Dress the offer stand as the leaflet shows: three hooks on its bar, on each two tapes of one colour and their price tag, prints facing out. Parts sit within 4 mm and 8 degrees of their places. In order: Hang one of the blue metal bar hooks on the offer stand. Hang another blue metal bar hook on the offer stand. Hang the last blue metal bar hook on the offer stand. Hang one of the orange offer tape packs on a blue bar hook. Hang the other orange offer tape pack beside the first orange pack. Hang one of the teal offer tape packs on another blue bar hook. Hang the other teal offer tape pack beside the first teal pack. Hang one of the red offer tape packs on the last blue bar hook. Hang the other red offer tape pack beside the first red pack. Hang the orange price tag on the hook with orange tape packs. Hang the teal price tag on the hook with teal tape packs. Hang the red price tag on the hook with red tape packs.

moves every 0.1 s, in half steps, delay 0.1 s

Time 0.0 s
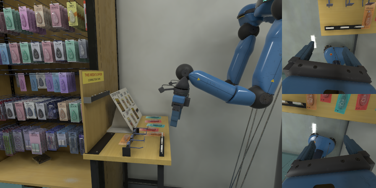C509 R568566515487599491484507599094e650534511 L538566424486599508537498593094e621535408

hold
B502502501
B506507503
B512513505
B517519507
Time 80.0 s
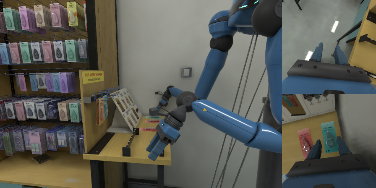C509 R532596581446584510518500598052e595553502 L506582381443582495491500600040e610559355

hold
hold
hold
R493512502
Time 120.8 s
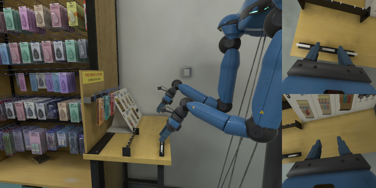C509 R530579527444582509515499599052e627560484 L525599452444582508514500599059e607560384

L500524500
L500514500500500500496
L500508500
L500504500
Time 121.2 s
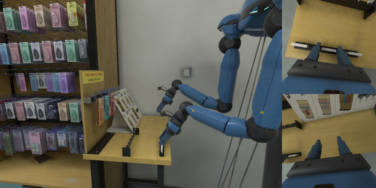C509 R530579527443582509515500599052e627560484 L525604452444582508515500599054e607560384

hold
hold
L500500500500500500460
L500500500500500500460
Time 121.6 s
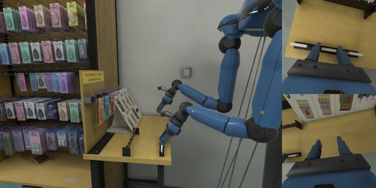C509 R530579527443582509515500599052e627560484 L525604452444582508515500599048e607560384

L500498500500500500460
L500498500500500500490
L500500500502500501490
L502500501502500501490
L500500500500500500500
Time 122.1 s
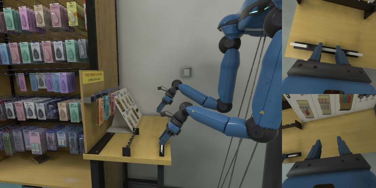C509 R530579527444582509515500599052e627560484 L525604452443582509515500599043e607560383

L500500500
hold
hold
hold
L500482500
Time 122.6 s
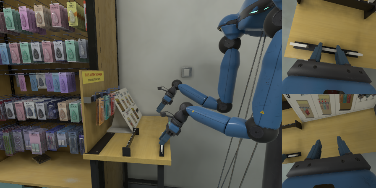C509 R530579527443582509515500599052e627560484 L525604452443582509515500599043e607560383

L500464500
L500450500
L500440500
L497422498
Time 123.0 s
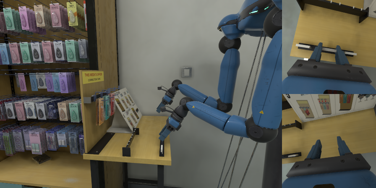C509 R530579527443582509515500599052e627560484 L525597452443582509515500599043e607560384

L490406497
L475402493
L460408489
L446414485
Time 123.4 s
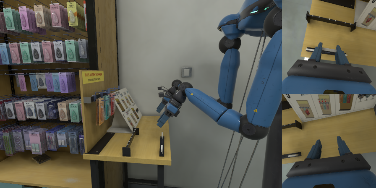C509 R530579527443582509515500599052e627560484 L521575451443582509515499599043e603559388

L435420482
L432422479
L431424478
L431426478
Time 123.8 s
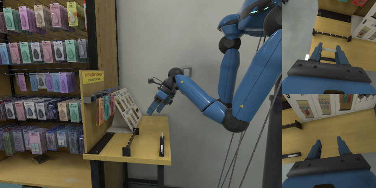C509 R530579527443582509515500599052e627560484 L507557447444582509515500599043e591555396

L429426480
L429424480
L431424478
L429426480
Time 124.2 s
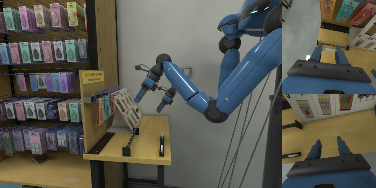C509 R530579527443582509515500599052e627560484 L491541442444582509515500599043e575548403

L426430480
L420440485
L414452493
L423472500
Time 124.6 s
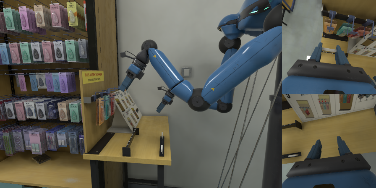C509 R530579527443582509515499599052e627560484 L474527439444582509515500599043e559536406

L439490506
L459498506
L478500505
L492500504
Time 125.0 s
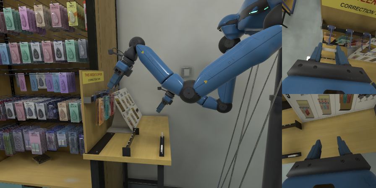C509 R530579527444582509515500599052e627560484 L462524440444582509515500599043e550528407

L497500500
hold
hold
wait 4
L492504504
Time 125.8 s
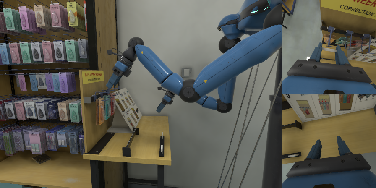C509 R530579527444582509515500599052e627560484 L461524440443582509515500599043e550527407

L485508506
L486508504
L490510503
L494512501
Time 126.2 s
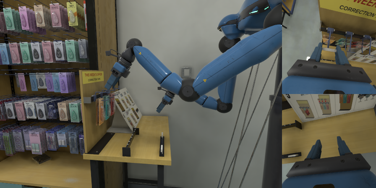C509 R530579527444582509515500599052e627560484 L459526441444582509515500599043e549526407

L498516499
L500516500
L500514500
L500508500
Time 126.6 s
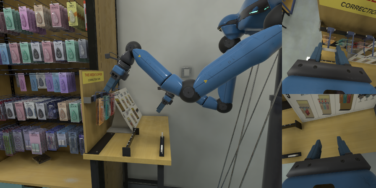C509 R530579527443582509515500599052e627560484 L458529441443582509515500599043e550527407

hold
L500500500
hold
hold
L500500500500500500516
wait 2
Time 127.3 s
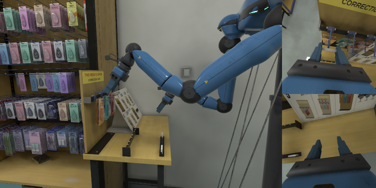C509 R530579527443582509515500599052e627560484 L458531441443582509515500599043e550528407

hold
hold
hold
hold
